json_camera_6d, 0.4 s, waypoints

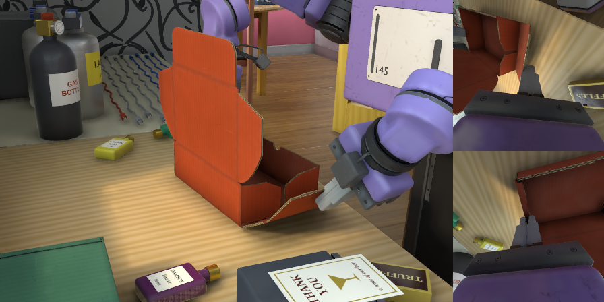R -30 -45 969, -13 96 23, 51 26 -82, 5. L 141 67 705, -37 52 77, 39 84 -38, 0. Base. Camera 1119, 0 -93 -36
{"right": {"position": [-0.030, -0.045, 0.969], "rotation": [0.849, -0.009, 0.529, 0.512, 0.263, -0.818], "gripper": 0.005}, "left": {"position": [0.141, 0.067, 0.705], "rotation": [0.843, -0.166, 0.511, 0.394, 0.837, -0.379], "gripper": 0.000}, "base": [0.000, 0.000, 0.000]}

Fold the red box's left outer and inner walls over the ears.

{"right": {"position": [-0.029, -0.025, 0.973], "rotation": [0.846, -0.016, 0.533, 0.512, 0.307, -0.802], "gripper": 0.000}, "left": {"position": [0.113, 0.030, 0.739], "rotation": [0.789, -0.098, 0.607, 0.397, 0.835, -0.381], "gripper": 0.047}, "base": [0.000, 0.000, 0.000]}
